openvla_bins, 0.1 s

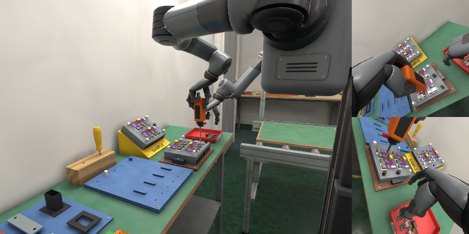R 182 34 1122, 3 97 22, -97 8 -21, 47, tips 17 3 123, 27 89 124, 6 44 75, -13 40 66. L 112 -52 951, 5 97 24, 89 6 -45, 35, tips 10 -21 123, 26 -70 124, 6 -74 125, -14 -43 57. Base. Camera 414, -2 -97 -24

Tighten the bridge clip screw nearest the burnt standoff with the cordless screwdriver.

128 128 128 128 128 128 122 128 128 128 128 128 128 128 128 128 128 128 128 128 131 128 128 128 128 53 128 128 128 128 128 128 128 128 128 128 128 128 128 128 128
